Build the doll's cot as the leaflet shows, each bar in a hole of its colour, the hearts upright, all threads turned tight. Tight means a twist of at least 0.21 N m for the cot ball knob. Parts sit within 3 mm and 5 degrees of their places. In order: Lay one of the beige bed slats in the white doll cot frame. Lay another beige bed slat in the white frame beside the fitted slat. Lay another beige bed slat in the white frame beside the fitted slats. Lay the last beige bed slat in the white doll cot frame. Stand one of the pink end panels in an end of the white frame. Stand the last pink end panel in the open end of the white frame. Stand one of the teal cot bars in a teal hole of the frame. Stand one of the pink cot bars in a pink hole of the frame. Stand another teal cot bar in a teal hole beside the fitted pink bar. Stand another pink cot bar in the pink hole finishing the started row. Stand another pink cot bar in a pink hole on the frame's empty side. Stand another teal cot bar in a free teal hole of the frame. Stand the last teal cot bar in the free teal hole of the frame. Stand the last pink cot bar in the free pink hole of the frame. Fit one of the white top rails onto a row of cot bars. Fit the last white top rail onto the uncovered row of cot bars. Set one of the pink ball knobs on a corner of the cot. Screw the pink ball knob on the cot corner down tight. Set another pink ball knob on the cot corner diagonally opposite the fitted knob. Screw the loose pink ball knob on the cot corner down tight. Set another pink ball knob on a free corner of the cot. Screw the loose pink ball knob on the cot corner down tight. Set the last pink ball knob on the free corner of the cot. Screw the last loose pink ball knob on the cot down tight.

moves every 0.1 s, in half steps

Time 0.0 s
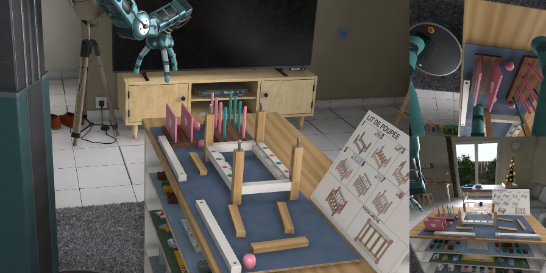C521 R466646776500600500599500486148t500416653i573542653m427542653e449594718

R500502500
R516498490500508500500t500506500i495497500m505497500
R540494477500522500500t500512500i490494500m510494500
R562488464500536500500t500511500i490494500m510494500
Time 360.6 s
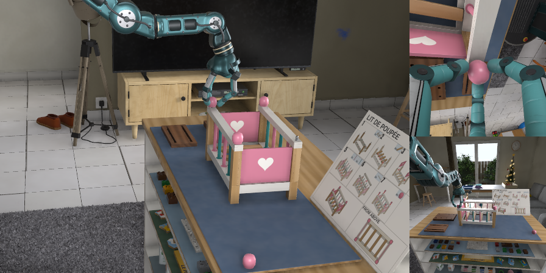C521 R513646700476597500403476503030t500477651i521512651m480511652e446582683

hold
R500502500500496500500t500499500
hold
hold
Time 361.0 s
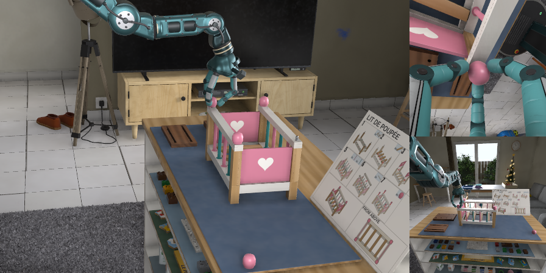C521 R513646699477597498403477492030t500477651i521512651m480511652e446582683

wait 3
R498502500
Ri499499499
hold
hold
Rt500501502i503502502m503498501
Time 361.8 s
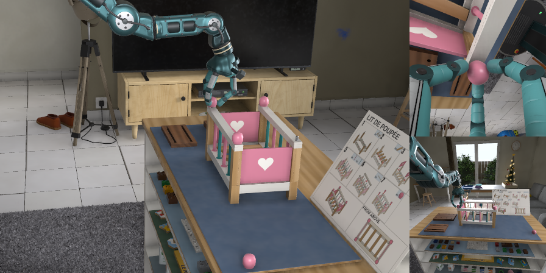C521 R513646699477597498403476492030t500476651i520512651m480511652e445583683

hold
Rt500502501
Rt500501499i497499499m503498498
Rt500504497i493496497m507496496
Rt500504498m505497497
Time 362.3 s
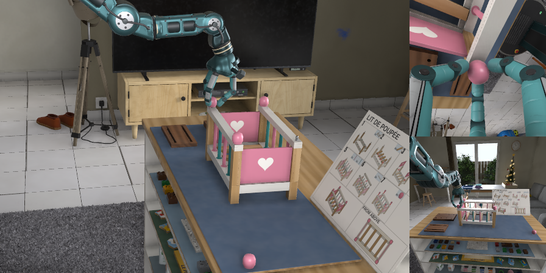C521 R513646700476597498403476492028t500477652i521512652m483510652e446583683

R502502498500518500500m505497497
R499502496500550500500t500505499i495497498m507496497
R499502496500580500500t500506498i494496498m508495496
R499502496500602502500m508495496
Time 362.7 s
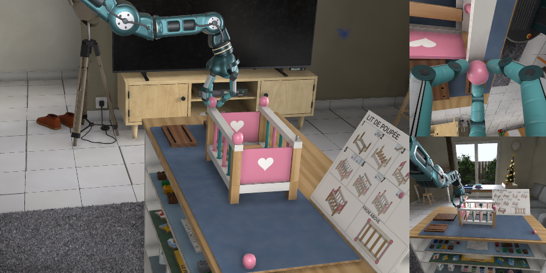C521 R513646699477597504404476516027t500478652i520511651m483510652e446583683

R497502497500612502500t500507497i494496497
R495502497498616500500m509494496
R495502497498616500500t500508497i493495497m510493495
R494502499500616500500t500509496i491495496m511492494
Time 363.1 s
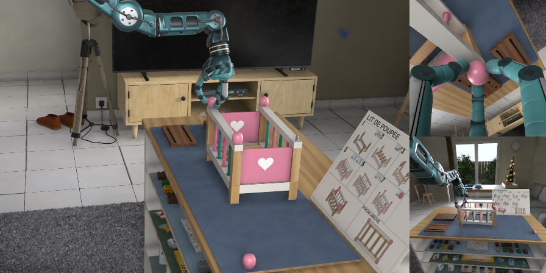C521 R513646699490597521457476587026t500478652i519511651m483510652e448579685

R494502499500616502500m512492493
R494502501500616502500i491494496m512492493
R493500504500616502500m512492494
R493500504500616502500m512492494
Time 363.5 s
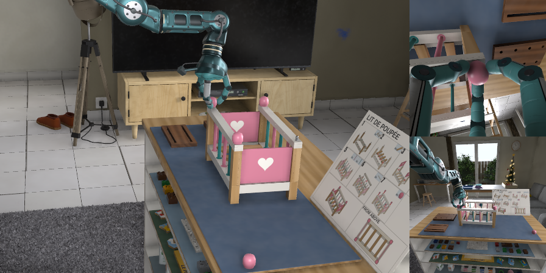C521 R513646699510597522539476589025t500478651i519511651m483510652e451575685

R495502505502616502500m512492494
R495502505502616500500m512491494
R495500507502616500500m512491494
R497502507502616502500m512491494
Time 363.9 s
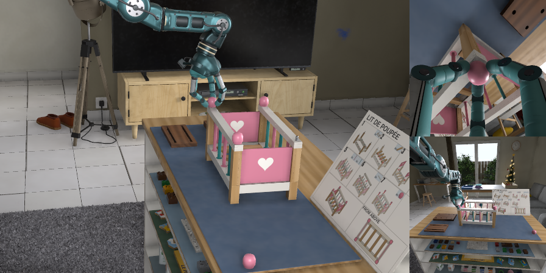C521 R513646699523597508590476537025t500479651i519511651m483510652e452573684

R500502508502614502500m512491493
R500502508502616500500m512491493
R502502508502616500500m512491493
R502502508502616500500i490494495m511491493
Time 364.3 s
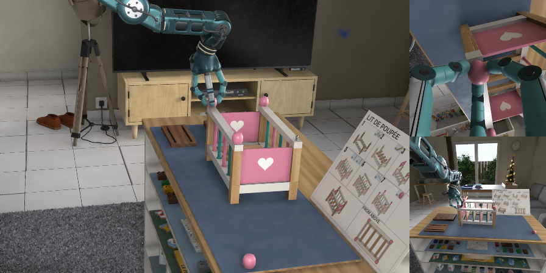C521 R512646699520597486581476446025t500479651i519511651m483510652e452574683

R504502507502616498500m511491493
R505502505502618498500m511491493
R505500505502616498500m511491494
R507500503502616498500m510491494
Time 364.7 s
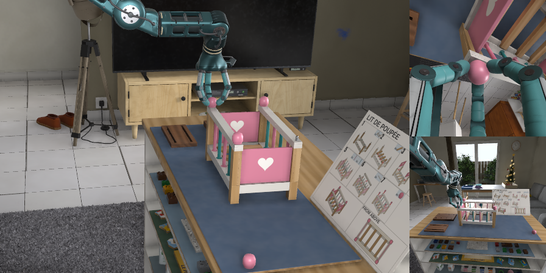C521 R512647699502597475511475404025t500479651i520511651m484509652e449578682

R507502503501616496500m510491494
R506502501499618496500m510491494
R506500499500618498500m510491494
R504502499500616498500m510491494
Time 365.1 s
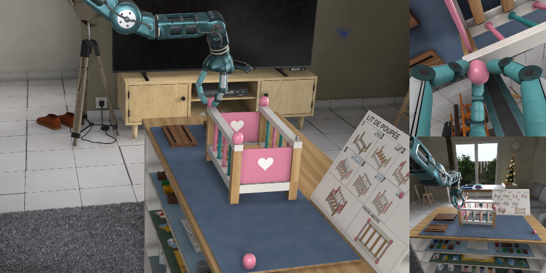C521 R512647699482597482433475430025t500478651i519511651m484509652e447581682

R504502499499590496500m510491494
R504500499499544496500m510491494
Ri490493495m510491494
Rt500505498i495496497m506493496
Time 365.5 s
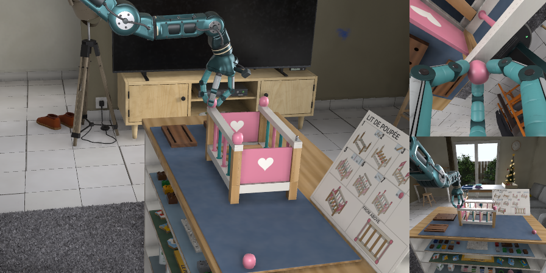C521 R513647700478597491410476463025t500478651i519511651m484509652e446583682

Ri495496497m506493496
Ri495496497m506493496
Ri494496498m506493496
R504500499i494496498m506493496
Ri494496498m506493496
Ri494496497m507493496
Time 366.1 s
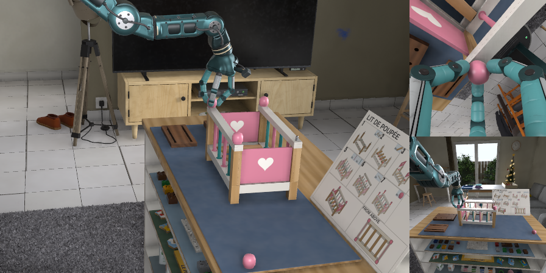C521 R513647700478597490411476462026t500478651i520511651m483510652e446582682

Rt500506498i493495497m508492495
Rt500507497i491494496m509491494
Rt500506498i493495497m508493496
R502500500500496500500t500502499i498498499m503497499
R502500500500484500500t500499500i501500500m499500500
R502500500500448500500t500498500i501501500m499501500
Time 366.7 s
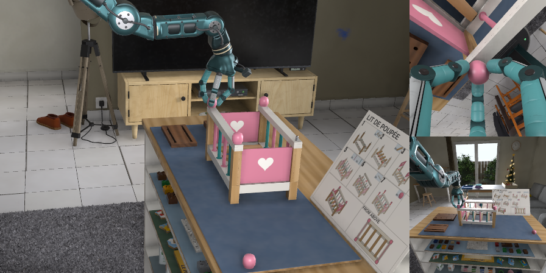C521 R513646699478597489413476458028t500478651i520512652m482510652e446582682

R500500502500410500500t500498500i502501500m499501500
R498502502500392500500t500498500
R498502500500386500500t500499500m500500499
R498502500500386500500i499500500
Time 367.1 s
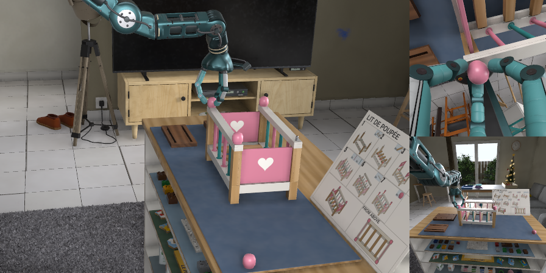C521 R513646699492597477465476410031t500476651i522513652m481511652e447581682

R498502500500388502500t500501500
R500502498500388502500
R500502498502388500500
R500504498502388500500
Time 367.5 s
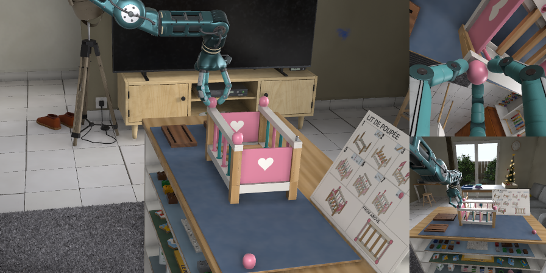C521 R513646699511597479544476414031t500476651i521512652m480511652e450577682

R500502498500386500500
R500502498498386500500
R500502498500388500500
R502502498500388502500
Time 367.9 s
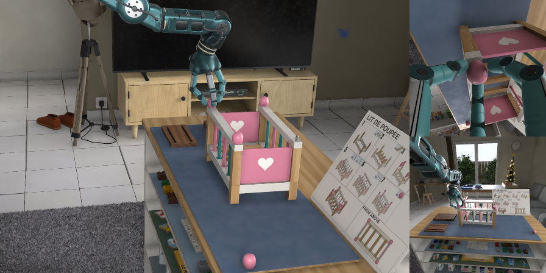C521 R513646699523597492591475467031t500476652i521512652m480511652e453574683

R502502498498388500500
R502500500500388500500
R502504500500388500500
R504502499500388500500
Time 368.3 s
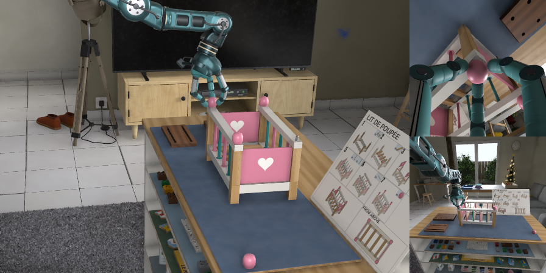C521 R513646699520597514580476554030t500476652i521512652m480511652e453573684

R504502499498386500500
R504502501500386500500
R502504502500388500500
R504504499500388498500
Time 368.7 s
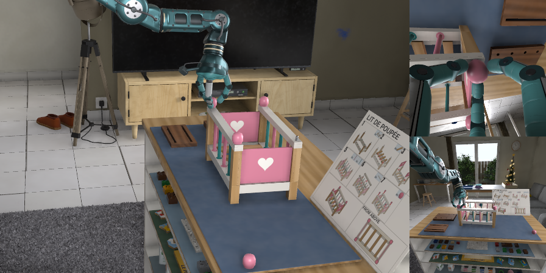C521 R513646699503597524512476596030t500476652i521512652m480511652e451576685

R504502501500386498500
R502502502500388500500m499500500
R503502503500388500500
R503504503500388500500t500499500i501500500m498501500
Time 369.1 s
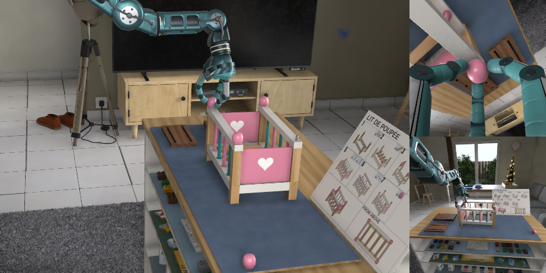C521 R513646699486597520444475579031t500476652i521512652m480511652e448580684

R502504502500388498500m497501500
R500502502500388498500
R500502502500396500500t500499500
R502502502500436500500t500499501i501501501m499501501
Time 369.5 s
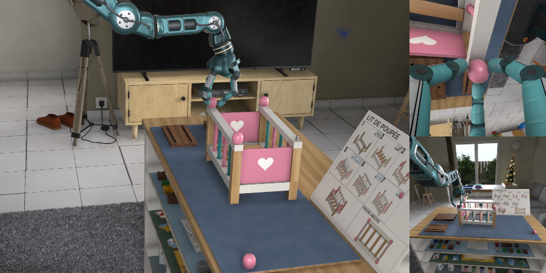C521 R513646699476597503404476511034t500475652i522512652m478513652e446582683

R502502500500476498500t500499501
Rt500499501
Rt500499500
hold
hold
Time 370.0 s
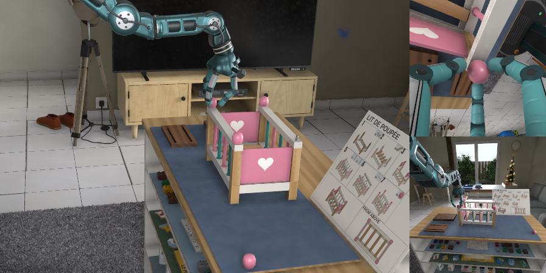C521 R513646699477597498403477492036t500473652i523513653m477513653e446582683

R498504500
R498506500
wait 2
R500502500
hold
Rt500505500i495497500m505497500
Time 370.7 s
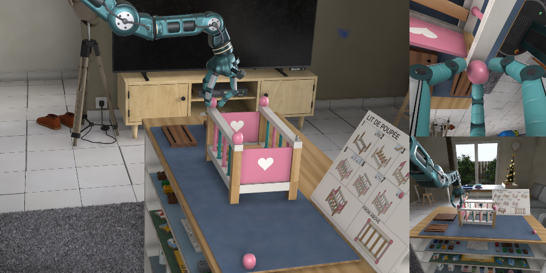C521 R513646699477597498403477492037t500473652i523513653m477513653e445583683

hold
Rt500505500i495497500m505497500
Rt500501500i498499499m502499499
R500502500t500504498i493496497m506497497
Rt500507496i490494494m509495495
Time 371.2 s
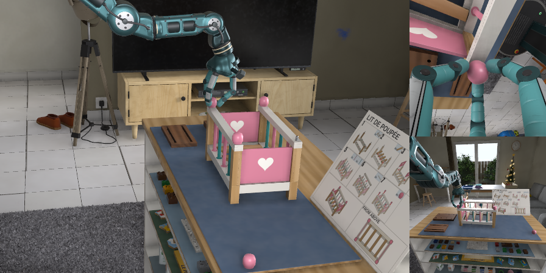C521 R513646699477597498403477492027t500477653i519511653m481511652e445583683

R500502500500518502500i490494495
R500502500500550502500i491495496
R500500498500580500500i492495496m507496497
R498500498500602500500t500507498i491495496m508495497
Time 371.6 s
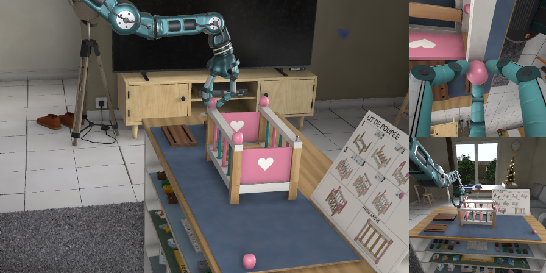C521 R513646699477597506406476525025t500478651i518510652m483510652e446582683

R498502498500614500500t500508497i490494495m509494496
R498502498500616500500t500507498i491495496m508495497
R496502499498616500500t500508497i490494495m509494495
R496502501498616500500t500509496i489493494m511493494
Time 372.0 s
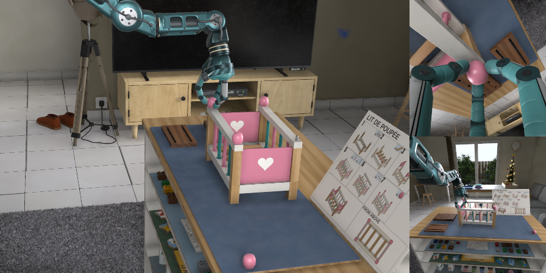C521 R513646699490597522457476587025t500478652i518510652m483510652e448580685

R496502501500616502500t500510496i488493494
R494502501500616502500m511493494
R495500503500616500500
R495500503500616500500m511493494
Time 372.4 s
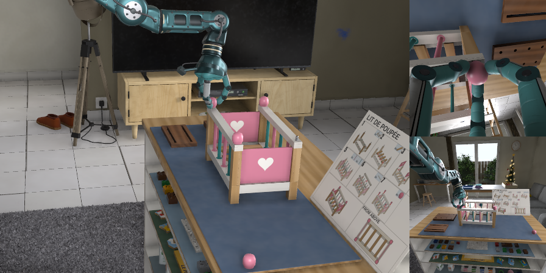C521 R513646699507597523529476593025t500478652i517510652m483510652e451576685

R497502505502616502500
R497502505502616502500
R497500505500616500500
R499500506500616500500
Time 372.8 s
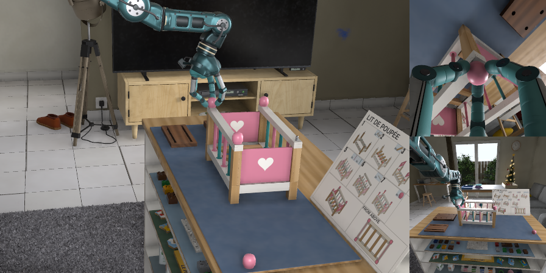C521 R512646699523597506593476527025t500479652i517510652m482510652e453573684

R499502506502616500500
R501502506502616500500
R501500506502616500500
R501502506502616500500
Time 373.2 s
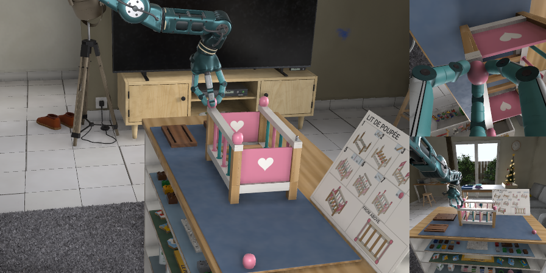C521 R512646699519597486581476446025t500479651i518510652m482510652e452574683

R503502503502616498500
R503502503502618498500
R503502503502616498500
R505502503500616498500
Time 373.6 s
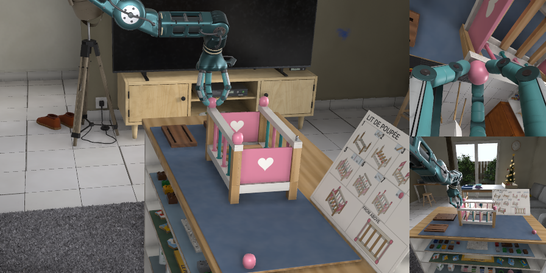C521 R512647699502597476511476404025t500479651i518510652m483510652e449579682

R504502501500618498500
R504502501500618498500
R502502500499616496500
R502502500499616496500
